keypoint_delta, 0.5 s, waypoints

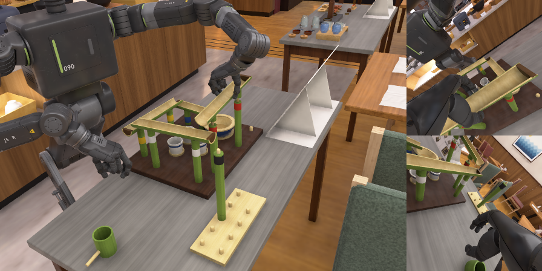R -295 621 794, 0 100 0, 100 0 5, 37, tips 15 21 125, 24 72 126, 6 73 125, -10 41 66, -22 39 59. L 44 525 1066, 2 100 9, 85 3 -52, 42, tips 15 -17 124, 24 -74 126, 6 -74 125, -10 -42 56, -22 -42 51. Base. Camera 801, -3 54 84, 100 6 0

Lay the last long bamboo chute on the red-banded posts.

R500500500t500500500i500500500m500500500r500500500l500500500 L500514500487500507513501492t500487498i499506499m501506499r500501500l500500500 B500500500
